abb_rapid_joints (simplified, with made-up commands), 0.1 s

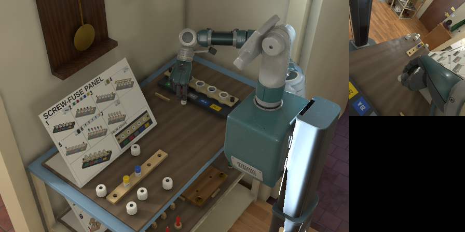R joints 76 57 -80 89 119 -82 -83, 490 -200 141, 0 0 -100, -36 93 0, 14, tips 15 33 124, 23 62 125, 6 61 125, -10 42 56, -22 42 51. Torso joints 680. Base. Camera -354 931 1309, 46 -58 -67, -79 -62 0
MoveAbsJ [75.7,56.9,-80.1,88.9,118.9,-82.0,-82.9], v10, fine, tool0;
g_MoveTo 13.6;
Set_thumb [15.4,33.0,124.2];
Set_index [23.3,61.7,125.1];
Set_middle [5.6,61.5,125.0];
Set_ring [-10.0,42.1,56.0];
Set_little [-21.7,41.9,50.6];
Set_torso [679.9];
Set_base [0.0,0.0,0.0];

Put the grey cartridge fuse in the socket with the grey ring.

MoveAbsJ [76.9,60.9,-80.1,83.1,120.9,-83.8,-85.4], v400, fine, tool0;
g_MoveTo 0.5;
Set_thumb [16.8,49.4,119.0];
Set_index [22.4,53.7,122.6];
Set_middle [5.5,53.5,121.9];
Set_ring [-10.2,42.4,55.8];
Set_little [-21.3,41.9,50.5];
Set_torso [678.8];
